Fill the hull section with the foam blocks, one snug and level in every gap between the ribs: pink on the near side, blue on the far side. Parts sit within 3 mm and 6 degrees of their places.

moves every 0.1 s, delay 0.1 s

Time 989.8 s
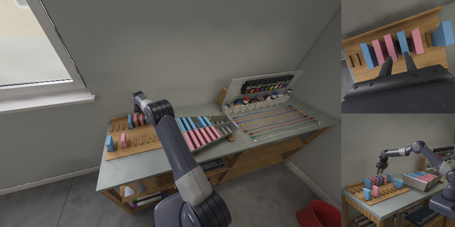C540 R439654430491593536597499526035e483574339

R497507500
hold
hold
hold
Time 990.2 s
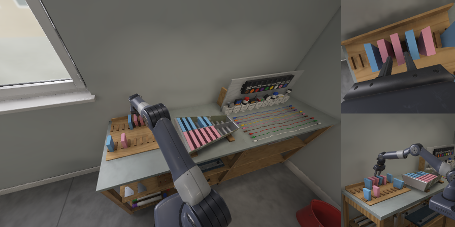C540 R432658431490592537596500526035e481578340

hold
R502499499
R503499499
R503498500
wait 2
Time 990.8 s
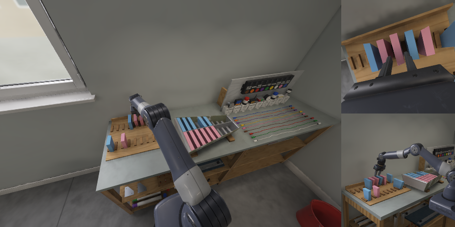C540 R433658431490592538596500526035e481577340

R501505499
R501511498501500500497
R501516498
R501517499500500500497
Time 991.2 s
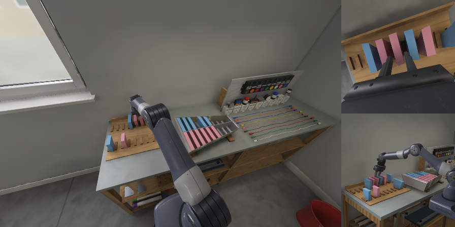C540 R433660431490592538596500526035e481578340

R501515500
R501511500500500500497
R501505499
R501501499500500500497
